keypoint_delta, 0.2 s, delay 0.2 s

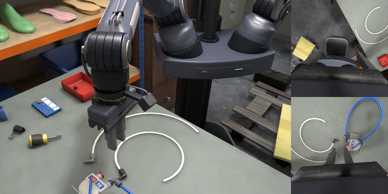R -68 450 462, 0 100 0, -49 0 -87, 24. L 294 263 749, 0 100 0, -99 0 -13, 110. Camera 617, 0 58 81, 100 0 0

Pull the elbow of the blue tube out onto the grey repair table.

R503555466508499493492499505 L500500500
